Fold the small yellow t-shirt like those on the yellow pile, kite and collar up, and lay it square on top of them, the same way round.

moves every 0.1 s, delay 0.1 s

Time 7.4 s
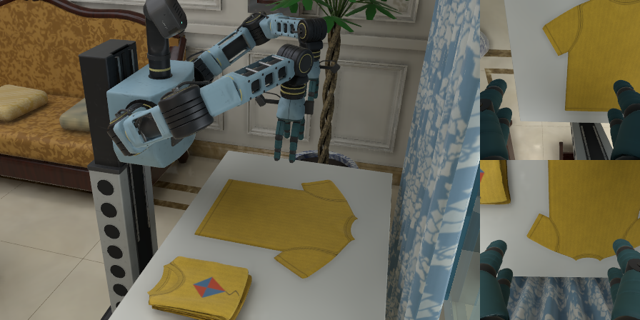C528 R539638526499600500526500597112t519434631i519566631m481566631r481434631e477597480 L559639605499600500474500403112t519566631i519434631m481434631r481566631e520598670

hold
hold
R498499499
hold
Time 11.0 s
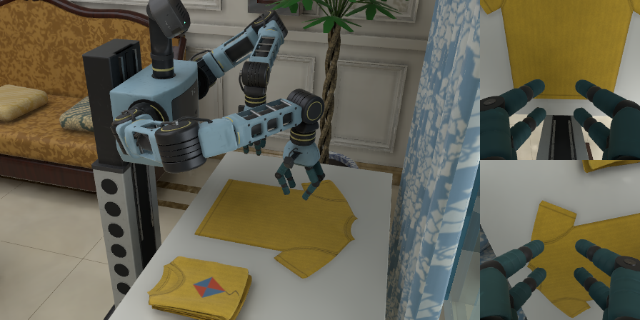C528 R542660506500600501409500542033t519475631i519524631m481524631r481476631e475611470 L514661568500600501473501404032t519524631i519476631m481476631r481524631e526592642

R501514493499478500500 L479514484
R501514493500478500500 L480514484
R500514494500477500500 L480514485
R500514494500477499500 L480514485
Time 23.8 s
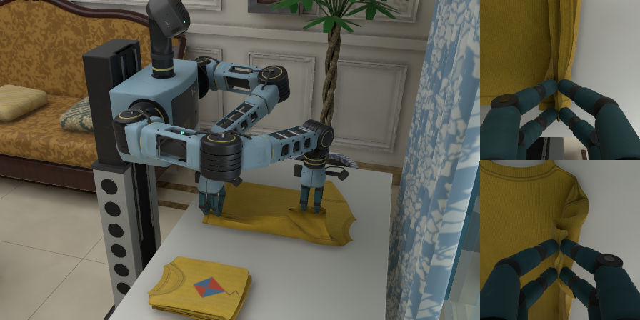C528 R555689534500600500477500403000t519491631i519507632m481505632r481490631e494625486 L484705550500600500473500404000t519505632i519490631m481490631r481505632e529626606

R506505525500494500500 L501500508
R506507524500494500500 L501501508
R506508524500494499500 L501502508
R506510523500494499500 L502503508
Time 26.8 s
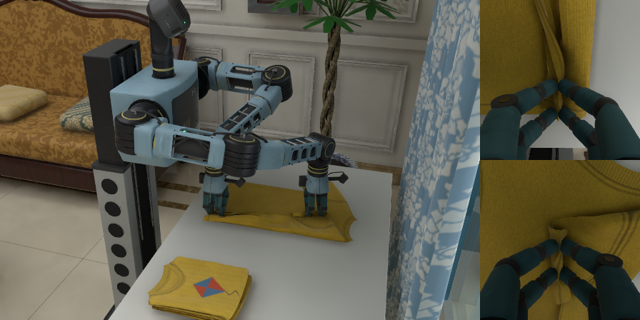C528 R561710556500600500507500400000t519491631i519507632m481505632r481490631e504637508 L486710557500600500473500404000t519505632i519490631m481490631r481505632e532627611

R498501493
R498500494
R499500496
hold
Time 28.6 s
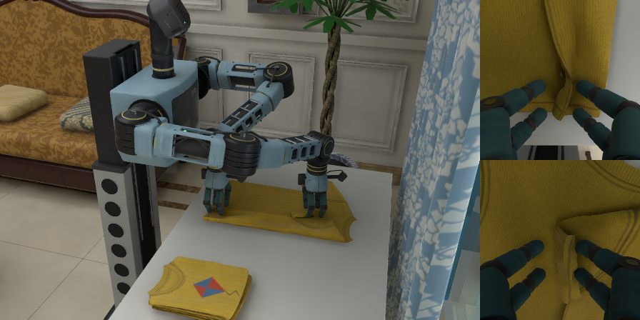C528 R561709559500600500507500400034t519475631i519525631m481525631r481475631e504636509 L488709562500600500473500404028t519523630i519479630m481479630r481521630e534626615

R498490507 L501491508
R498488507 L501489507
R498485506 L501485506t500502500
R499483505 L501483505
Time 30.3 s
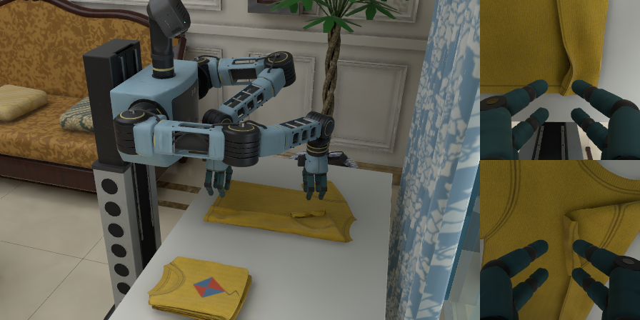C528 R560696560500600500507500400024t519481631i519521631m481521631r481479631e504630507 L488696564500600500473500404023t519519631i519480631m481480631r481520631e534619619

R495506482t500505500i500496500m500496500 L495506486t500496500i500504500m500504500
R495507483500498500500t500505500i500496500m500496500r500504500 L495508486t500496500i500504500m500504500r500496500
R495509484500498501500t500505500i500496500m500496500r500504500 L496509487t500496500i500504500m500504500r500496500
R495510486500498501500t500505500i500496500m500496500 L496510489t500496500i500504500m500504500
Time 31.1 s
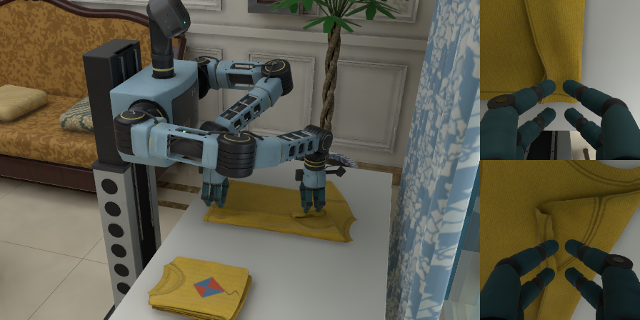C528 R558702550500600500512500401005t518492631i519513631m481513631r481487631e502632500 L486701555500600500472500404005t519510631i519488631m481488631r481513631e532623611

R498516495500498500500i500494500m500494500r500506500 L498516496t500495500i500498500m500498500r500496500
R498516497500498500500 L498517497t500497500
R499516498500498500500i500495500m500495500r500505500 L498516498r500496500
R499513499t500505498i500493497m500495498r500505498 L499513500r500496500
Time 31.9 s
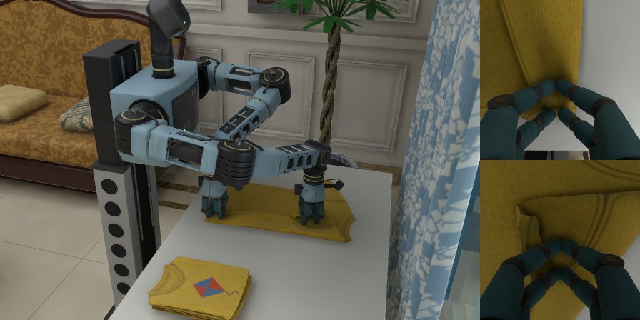C528 R557711548500600500515500401000t518495631i519508632m481506631r481493631e501637499 L486711553500600500473500404000t519502631i519487631m481487631r481505631e531628608

R499500501t500530479i500459465m500461466r500539466 L499500501i500501500m500501500r500499500
Lt500488493i500518492m500518492r500484491
Rr500538467 Lt500478485i500533480m500532480r500471478
Lt500472478i500541469m500540469r500463466
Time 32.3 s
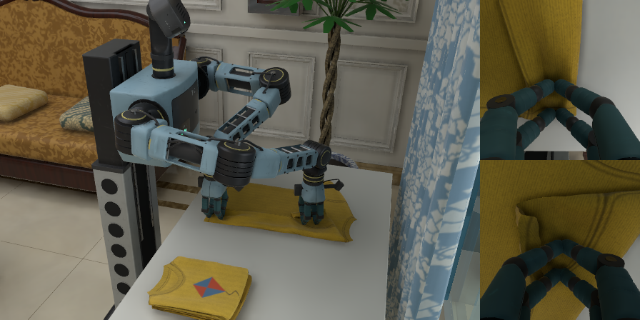C528 R557711548500600500515500401000t518498630i519507631m481504630r481495630e501637499 L486711553500600500473500404000t519500631i519488631m481489630r481502630e531628608

Lm500538470r500464467
Lt500474481
R499500501t500522484i500464471m500467473r500533473 L499501501t500480485i500535475m500533476r500469474
R499502502t500498497i500489492m500492493r500508493 L500503502t500502497i500514491m500512492r500493492
R499503503t500471503i500525501m500528502r500473502 L500503503t500526502i500484500m500482501r500526501
R499503504t500459501i500539500m500541501r500460501 L500502504t500537502i500472501m500471502r500537502
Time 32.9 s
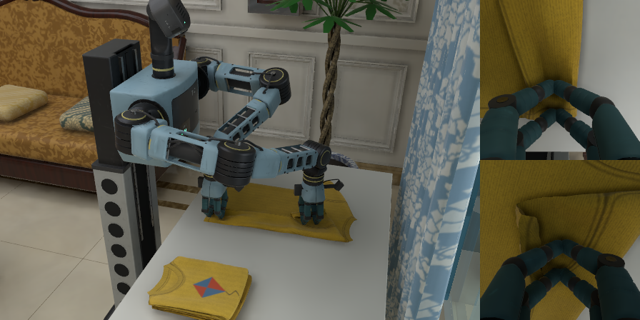C528 R557712548500600500515500401000t518495630i519506630m481505630r481494630e501637499 L486712554500600500473500404000t519501629i519490629m481491629r481502629e531628608

R498501505t500462502i500543501m500540502r500461502 L500501504t500535502i500471503m500466502
R498502505t500467498i500538497m500534498r500468499 L501501504t500528499i500474501m500469500r500523501
R499502504t500479496i500528495m500525496r500478497 L502502504t500511499i500482500m500476498
R499502504t500485496i500519495m500519496r500484497 L501502504t500502500i500486500m500484498
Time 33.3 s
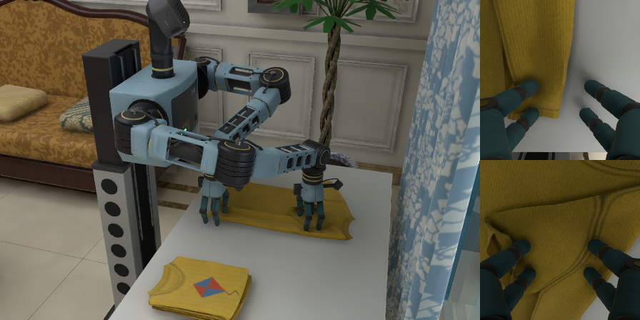C528 R557712550500600500515500401077t518454631i519547631m481543631r481457631e502637500 L486712555500600500472500404059t519540631i519464631m481460630r481535631e531628609

R498501505i500511497m500514497r500489497 L501501505t500497501
R498500505t500500501i500496502m500502500r500499500 Lm500497500
R498500505t500514503i500479504m500482502r500516502 L500501505i500498500m500501501
R499500504t500525502i500465502m500467500r500532500 L500501504i500500501m500505501
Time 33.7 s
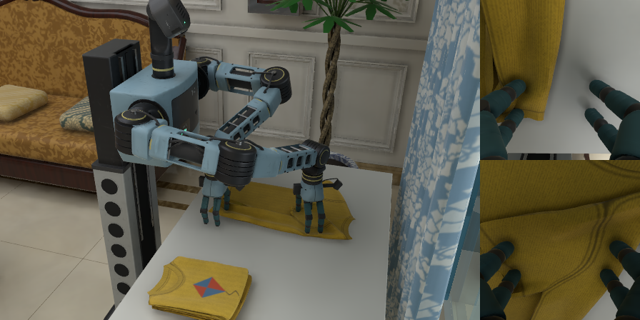C528 R556712551500600500515500401100t518444628i519560627m481556629r481445629e502637501 L486712556500600500472500404068t519539631i519455631m481449629r481538631e531628610

R499500504t500532499i500455496m500455495r500544495 L500501504i500502501m500507502
R499500504t500526497i500463494m500463493r500536493 L501501504i500503501m500508502
R499501505t500518497i500478495m500478495r500522495 L501501504i500504500m500509501
R499501505t500511499i500491499m500491499r500509499 L501501504i500504500m500509501
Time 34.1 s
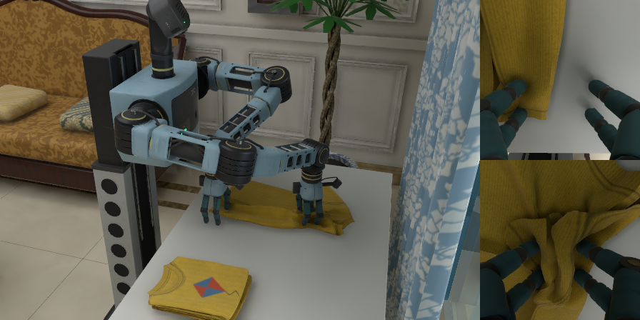C528 R556712552500600500515500401023t518477629i519515627m481514626r481485627e502637502 L487712557500600500472500404065t519539631i519457631m481455631r481538631e532628611

R498500505t500506501i500499502m500499502r500502502 L500501504i500504500m500508501
R498500504t500502501i500502502m500501502r500499502 L500501504i500503500m500507500
R498500504t500501501i500502502m500500502 L500501504i500503500m500506500
R499501504t500500501i500502501m500500502r500499501 L500502504
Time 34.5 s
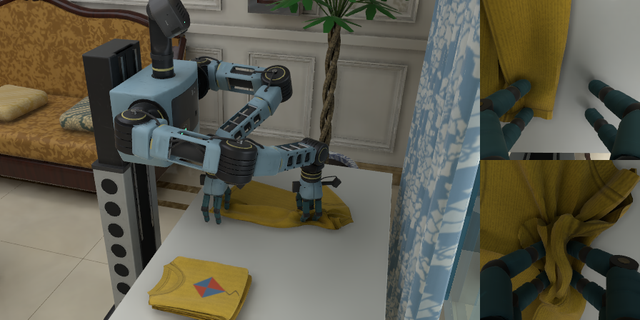C528 R556712554500600500515500401015t518483629i519514628m481513628r481486629e502637503 L487712558500600500472500404061t519539631i519461631m481461631r481538631e532628611

R499501505t500499501i500502501m500501501r500498501 L501501504
R499501505i500502501m500501501 L501501504i500500501
R498501505r500499501 L501501504i500499501
R498501505i500501501m500501501r500499501 L500502504i500498501
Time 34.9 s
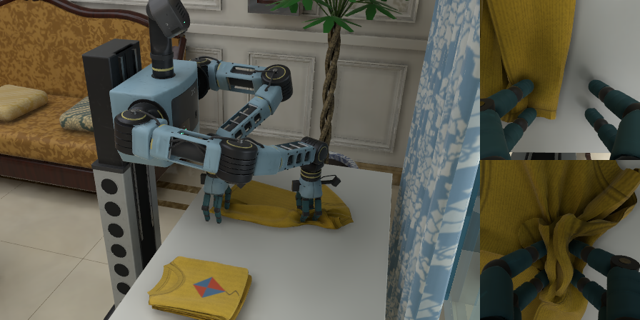C528 R556712555500600500515500401018t518483630i519517630m481515630r481484630e503637504 L487712559500600500472500404058t519539631i519464631m481465631r481538631e533627613

R498501505i500501501r500499501 L500502504m500499501
R499501505i500501501r500499501 L501502504i500496500m500498500
R499501505 L501502504m500496500
Rr500499500 Li500495500m500496500
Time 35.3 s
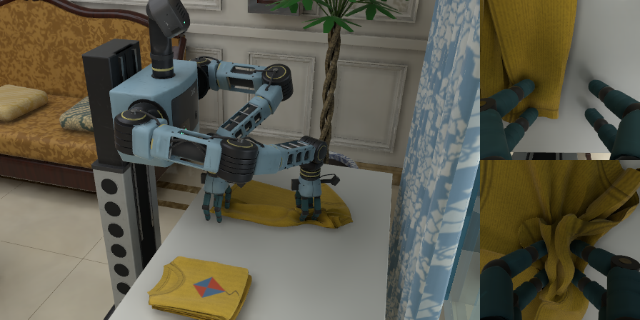C528 R556712556500600500515500401020t518482630i519518631m481516630r481483631e503637504 L488712560500600500472500404058t519539631i519464631m481466631r481538631e533627613

Lm500495500
hold
Lm500496501
Li500497501
Li500497501
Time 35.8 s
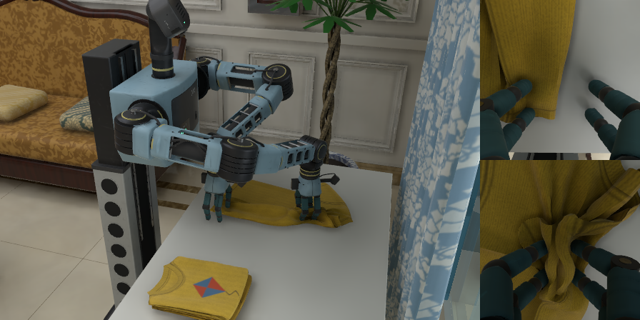C528 R556712557500600500515500401020t518482630i519519631m481516631r481483630e503637505 L488712560500600501472501404061t519539631i519461631m481461631r481538631e533627614

hold
Lm500498500
R499500501 L500499501
R499494501 L500494501
R499488501 L500488501
R499480500 L499481501m500499500
R499475500 L499476501i500501500m500501500
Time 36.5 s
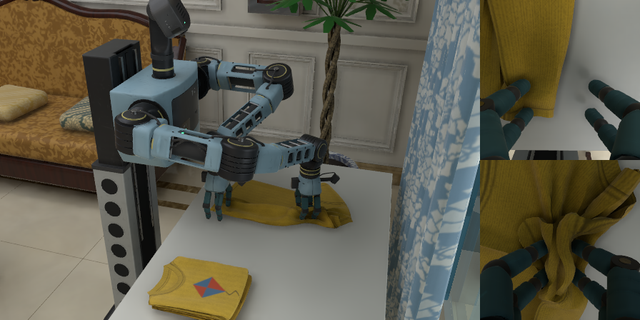C528 R556710557500600500515500401021t518482630i519519631m481516631r481483630e503636504 L488709560500600500473500404063t519539631i519460632m481460631r481538631e533625615

R499473500 L498474500i500502499m500502500
R499474501 L499474500
R499477501 L499477500
R499482500 L499482501
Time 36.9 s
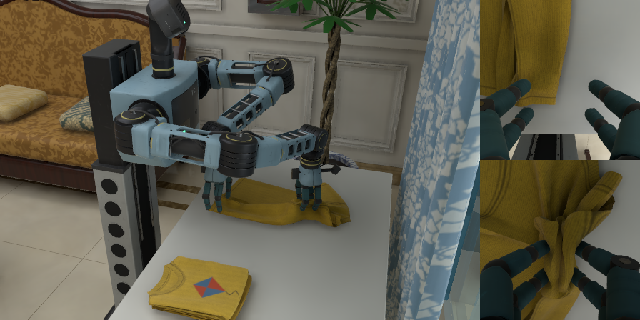C528 R555701557500600500515500401021t518482630i519519631m481516631r481483630e503632503 L488701560500600500473500404061t519539631i519461631m481461631r481538631e534621617

R499489500t500490501i500509501m500511501r500490501
Rt500478501i500521501m500523501r500478501
Rt500473500i500526500m500529500r500473500
Rt500480500
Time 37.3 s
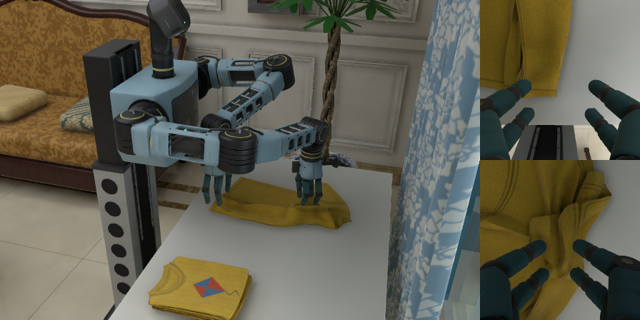C528 R555697557500600500515500401044t518469632i519529632m481528632r481471632e503631502 L488697561500600500473500404061t519539631i519462631m481462631r481538631e534620617

Rm500513499
Rt500497500
L500499502t500492500i500509500m500508500r500492500
L503497506t500488500i500512500m500512500r500488500e502495508
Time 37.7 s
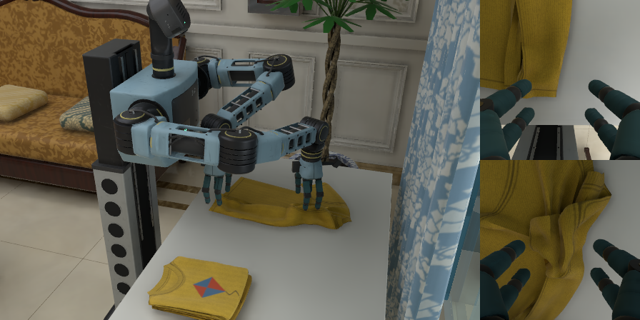C528 R555697557500600500515500401074t518454631i519545631m481545631r481455631e503631502 L488697561500600500473500404060t519538631i519462631m481462631r481538631e534620617

Ri500501500e501497502 L507495511t500488500i500512500m500512500r500488500e504493515
L511492518500499500500t500498500i500503500m500504500r500496500
L516489525t500489497i500517496m500518495r500483496
L521487531500498500500t500498500i500502500m500503500r500498500
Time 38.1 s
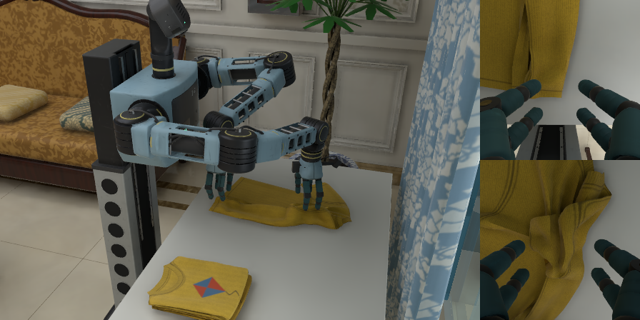C528 R555697557500600500515500401075t518454631i519545631m481546631r481455631e503630503 L491695565500600500473500404039t519528631i519472631m481472631r481528631e535617624

L526485535t500488497i500516496m500517495r500484496
L530485537501498500500t500502501i500497501m500496501r500504501
L532485538501497500500i500497501m500496501
L535486536i500493502r500507502
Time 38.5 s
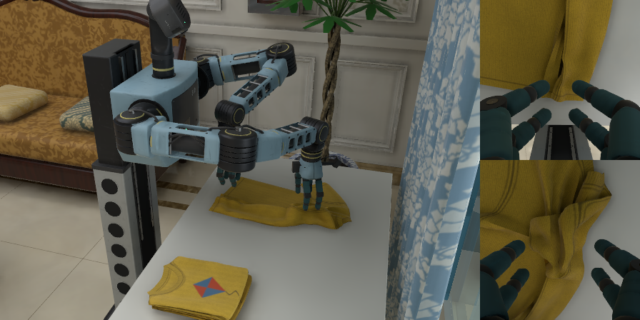C528 R555697557500600500515500401075t518454631i519545631m481546631r481455631e503630503 L498691575500600499475499403021t519519629i519483629m481484629r481517629e536615638

L536487534501497499500
L537488531
L538489529501497499500
L539490526
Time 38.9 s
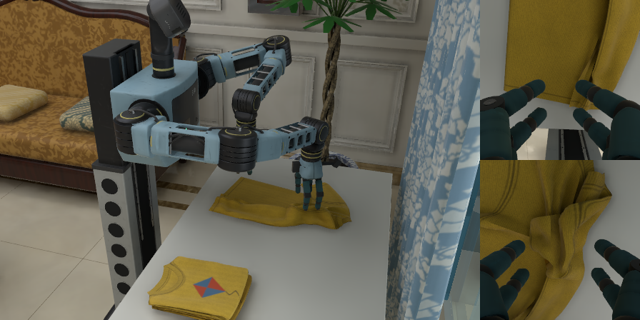C528 R555697557500600500515500401075t518454631i519545631m481546631r481455631e503630503 L512686588500600499478499402032t519524631i519476631m481476631r481524631e532615662

L541492523501497500500e486501533
L542493520
L543495517501497499500
L543496515501497499500
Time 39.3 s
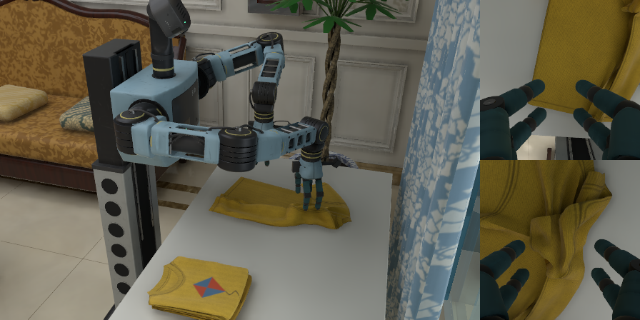C528 R555697557500600500515500401075t518454631i519545631m481546631r481455631e503630503 L526684596499600499481499402032t519524631i519476631m481476631r481524631e528616672

L544497512501497499500
L545498509
L546500506500498499500
L547501504500497499500
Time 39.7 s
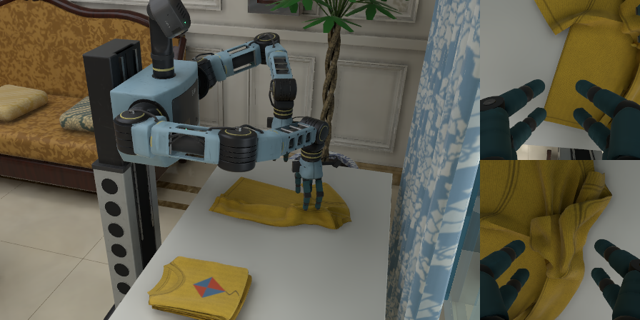C528 R555697557500600500515500401075t518454631i519545631m481546631r481455631e503630503 L541683600499600500484500401032t519524631i519476631m481476631r481524631e527617674

L547503501500497499500e507500488
L546504498
L544505496500498499500
L538505495500498499500
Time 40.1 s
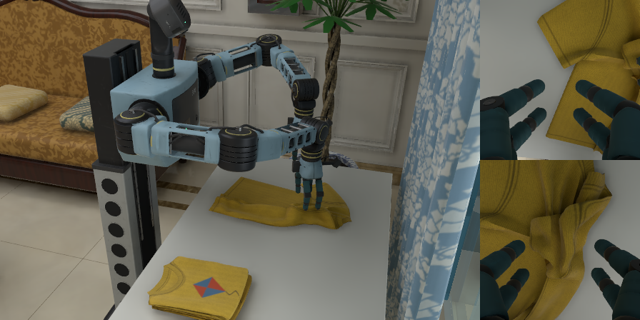C528 R556697557500600500515500401075t518454631i519545631m481546631r481455631e503629503 L558684601499600500487499401032t519524631i519476631m481476631r481524631e529618670

L532504495
L524503495500499498500
L517502495500499498500
L510501496
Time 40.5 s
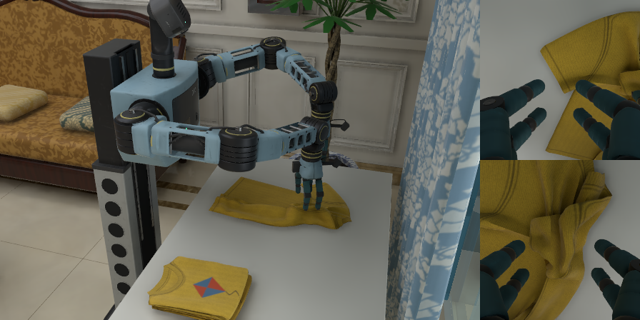C528 R556697557500600500515500401075t518454631i519545631m481546631r481455631e503629503 L568686600499600500489499401032t519524631i519476631m481476631r481524631e531619666

hold
L500500499
hold
hold
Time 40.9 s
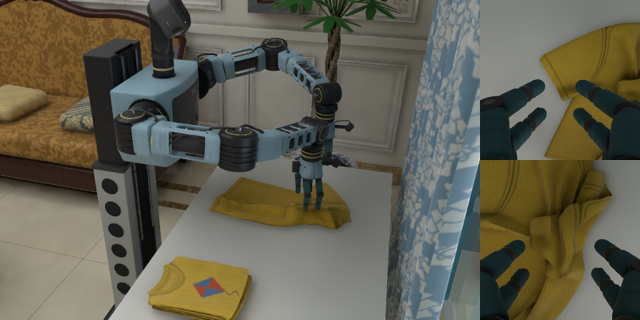C528 R555697557500600500515500401075t518454631i519545631m481546631r481455631e503629503 L571686599500600500489500401032t519524631i519476631m481476631r481524631e532619665

R499499496500501500500t500508500i500492500m500491500r500509501 L499501500
R500499493499502500500t500512500i500488500m500488500r500513501 L499503500500499500500
R500499488499504500500t500512500i500488500m500488500r500513500 L499505500
R499499484499506500500t500512500i500488500m500488500r500512500 L499508500501498500500
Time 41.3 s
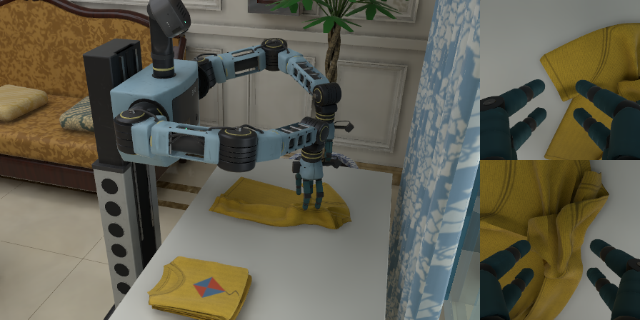C528 R556697556500600500514500401060t518463631i519538631m481538631r481463631e503629502 L571687599500600499490500401032t519524631i519476631m481476631r481524631e532619665

R499500481499508500500t500511500i500488500m500488500r500511500 L498511501501497500500
R499501480498510500500t500504499i500493499m500493499r500507499 L498513501500497500500
R500503481498510500500t500515496i500478494m500478494r500523494 L498514502500496500500
R499504482498510500500t500504499i500494499m500495499r500506499 L499514502500496500500
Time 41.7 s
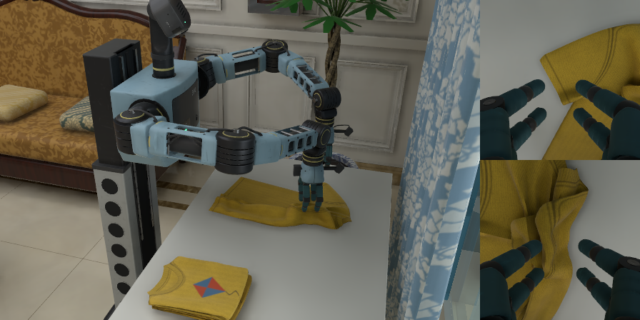C528 R556698549499600498503498400034t518474630i519525630m481525630r481476630e501629498 L570691600500600500493500400032t519524631i519476631m481476631r481524631e532621665

R499505484498510500500t500514496i500481494m500481494r500519494 L499515502500496500500
R499506486498510500500t500496502i500507502m500507502r500492502 L499515501500497500500
R500507488498510500500 L499515501500497499500
R500509489499510500500m500511504 L499515502500497499500
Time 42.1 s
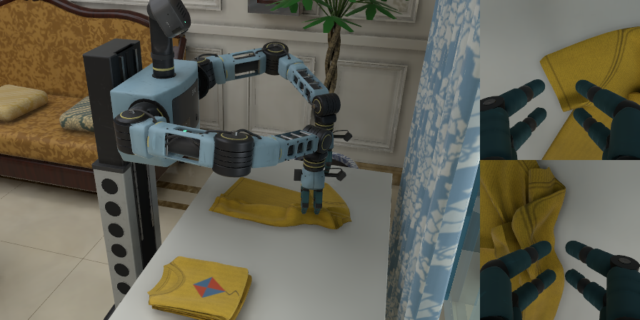C528 R556700544499600496491496401023t518479630i519519629m481519629r481482629e500630496 L571697600500600500498500400032t519524631i519476631m481476631r481524631e533623664

R500510491499510500500 L498515502500496500500
R500511493499510500500i500502501m500502501 L499515502500496500500
R499512495498509500500 L499515501500496500500
R499512497498508500500 L499515502500497500500
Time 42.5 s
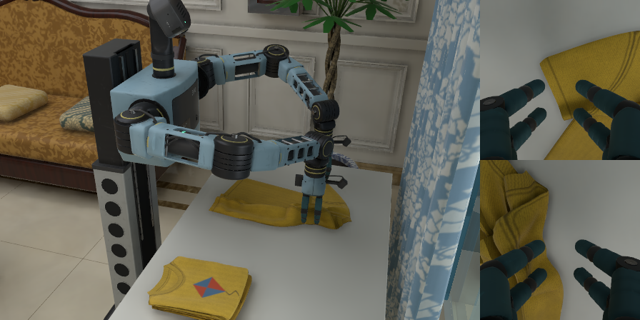C528 R557703541498600495481495402032t518476631i519524631m481524631r481476631e500631496 L570701601500600500502500400032t519524631i519476631m481476631r481524631e533625664

R499510498499507499500 L499515502500497500500
R500508499499505499500 L499515502500497499500
R500507502 L498515502500496499500
R501507505 L498514502500496500500
